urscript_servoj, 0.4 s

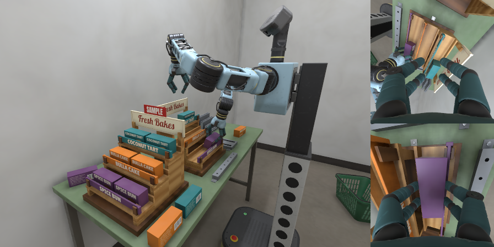R joints 85 -3 -112 104 63 -76 -65, 331 84 107, 28 1 -96, -96 0 -28, 42, tips 18 -29 130, 19 29 131, -19 29 131, -19 -29 131. L joints 103 69 -76 105 109 -101 -116, 444 280 408, 9 -22 -97, 93 38 0, 28, tips 19 22 131, 19 -22 131, -19 -22 131, -19 22 131. Torso joints 758. Base. Camera -95 1050 532, 52 -80 -31, -84 -55 0
servoj([1.4776, -0.0535, -1.9570, 1.8230, 1.0951, -1.3340, -1.1282]) # right
rq_move(160) # right
set_thumb([0.018, -0.029, 0.130]) # right
set_index([0.019, 0.029, 0.131]) # right
set_middle([-0.019, 0.029, 0.131]) # right
set_ring([-0.019, -0.029, 0.131]) # right
servoj([1.7996, 1.2041, -1.3335, 1.8406, 1.8979, -1.7623, -2.0319]) # left
rq_move(192) # left
set_thumb([0.019, 0.022, 0.131]) # left
set_index([0.019, -0.022, 0.131]) # left
set_middle([-0.019, -0.022, 0.131]) # left
set_ring([-0.019, 0.022, 0.131]) # left
set_torso([0.758])
set_base([0.000, 0.000, 0.0000])

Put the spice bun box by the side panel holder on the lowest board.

servoj([1.4630, -0.0600, -1.9713, 1.8080, 1.0810, -1.3232, -1.1269]) # right
rq_move(194) # right
set_thumb([0.018, -0.021, 0.129]) # right
set_index([0.019, 0.014, 0.127]) # right
set_middle([-0.019, 0.014, 0.127]) # right
set_ring([-0.019, -0.015, 0.127]) # right
servoj([1.7991, 1.2038, -1.3338, 1.8391, 1.8976, -1.7622, -2.0332]) # left
rq_move(193) # left
set_base([0.000, 0.000, -0.0001])
